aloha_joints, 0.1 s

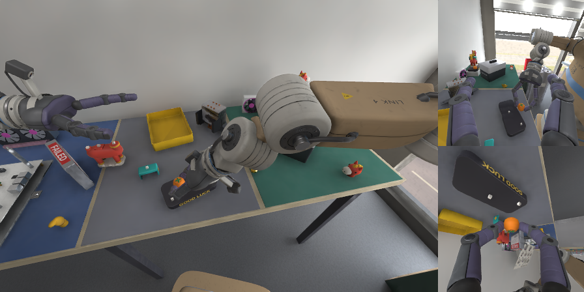R joints 102 -3 -90 101 -52 -9 25, 326 155 93, 12 63 -77, -98 18 0, 21, tips 0 -18 145, 0 19 146. L joints 17 56 29 120 -67 41 169, 352 257 264, 29 -96 -7, -95 -29 12, 126, tips 0 75 146, 0 -74 147. Torso joints 383. Base. Camera 114 18 452, 69 13 -71, 18 -98 0
[0.291, 0.978, 0.499, 2.100, -1.169, 0.719, 2.956, 1.00, 0.000, 0.075, 0.146, 0.000, -0.074, 0.147, 1.781, -0.056, -1.573, 1.767, -0.908, -0.163, 0.430, 0.17, 0.000, -0.018, 0.145, 0.000, 0.019, 0.146, 0.383, 0.000, 0.000, 0.000]

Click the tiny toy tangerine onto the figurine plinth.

[0.291, 0.977, 0.499, 2.100, -1.168, 0.719, 2.956, 1.00, 0.000, 0.075, 0.146, 0.000, -0.074, 0.147, 1.726, -0.097, -1.611, 1.711, -0.853, -0.163, 0.333, 0.05, 0.000, 0.006, 0.134, 0.000, -0.016, 0.127, 0.383, 0.000, 0.000, 0.000]
